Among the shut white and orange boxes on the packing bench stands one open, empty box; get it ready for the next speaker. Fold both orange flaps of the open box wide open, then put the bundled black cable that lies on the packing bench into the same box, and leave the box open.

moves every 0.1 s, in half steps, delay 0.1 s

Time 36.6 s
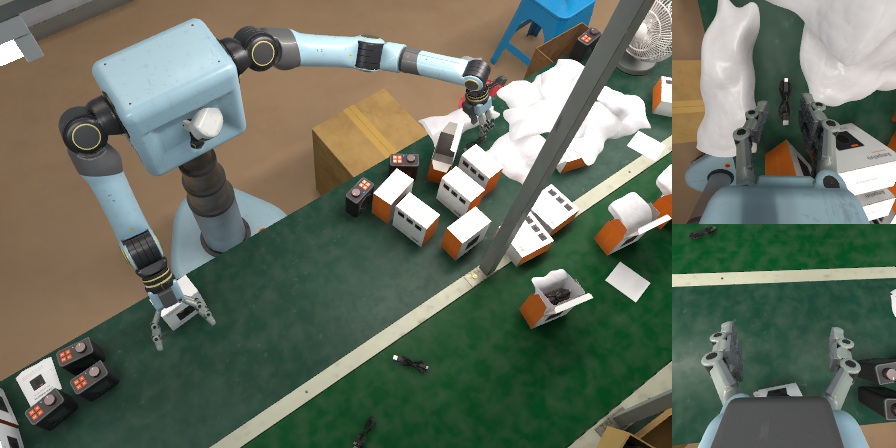C561 R409824351531574440415493447104e363848421 L608857528525597499552486415041e520806557

L516566497
L512550500
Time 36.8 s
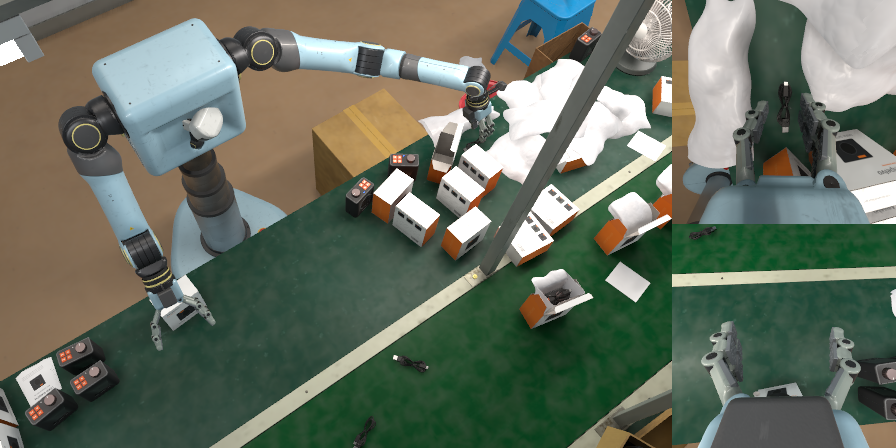C561 R409824351531574440415493447104e363848421 L610864528524597499552486416041e520809553

R498500500 L508534500
L504520500
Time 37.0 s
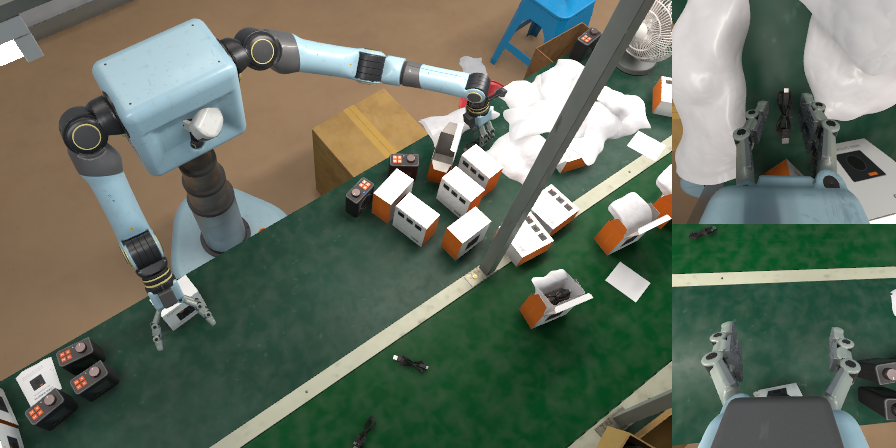C561 R409824351531574440415493447104e363848421 L611869527524597498552486416041e520811549

L502508500
L502508500500500500460
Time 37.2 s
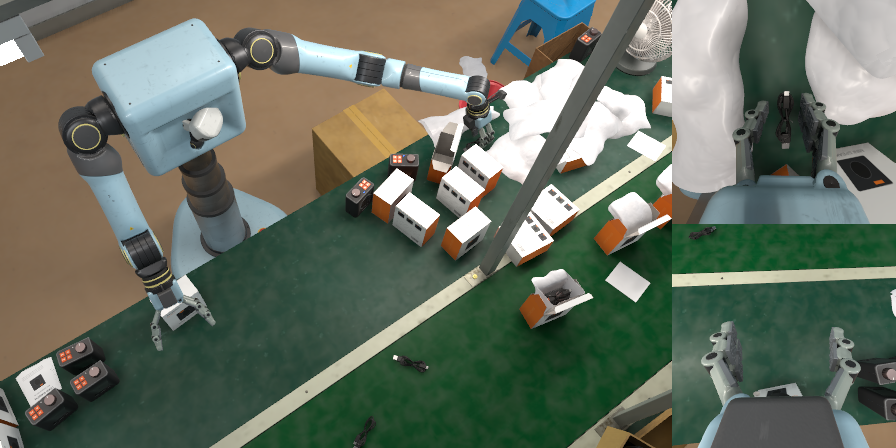C561 R409825351531574440415493447104e363848421 L612871527525597499552486416041e521811547

L502508500500500500460
L502508500500500498460
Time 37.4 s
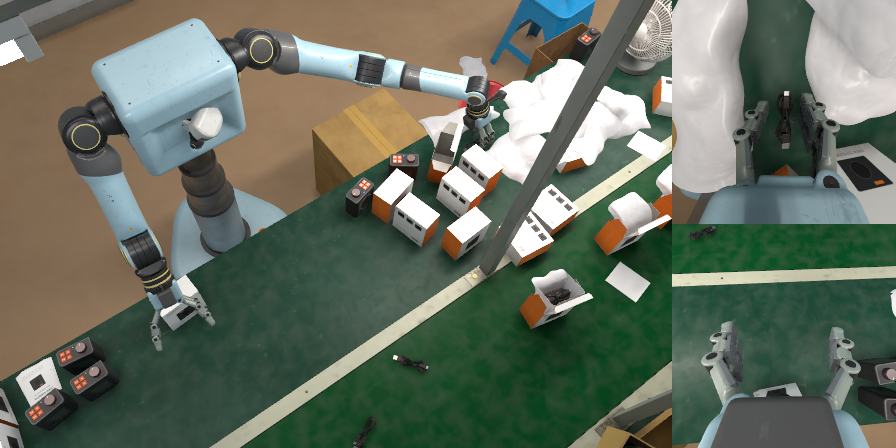C561 R409825351531574440415493447104e363848421 L612871528524597499552486416040e521811547

hold
hold
